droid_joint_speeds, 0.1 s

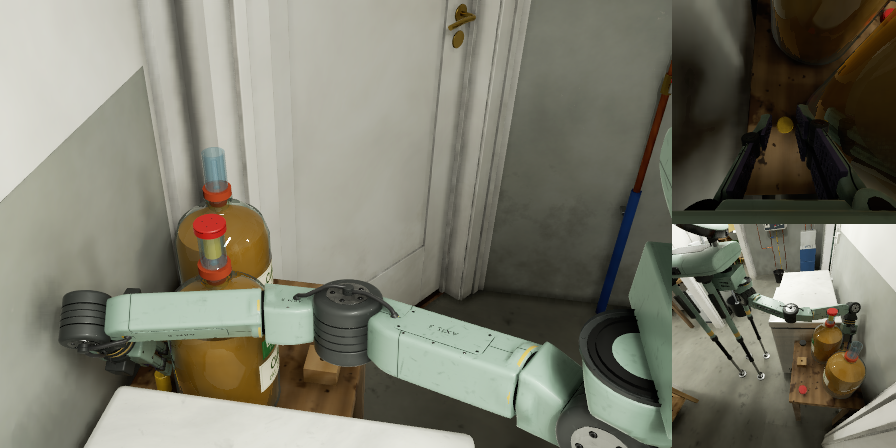R joints 31 82 -82 45 -132 101 99, 893 -231 79, -6 -53 -85, -100 -1 8, 31. Torso joints 598. Base. Camera 457 538 945, 13 -81 -57, -99 -16 0

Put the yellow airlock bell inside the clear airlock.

[0.07, -0.10, -0.04, 0.11, -0.03, -0.04, 0.08, 0.74, 0.000, 0.000, 0.000, 0.00]
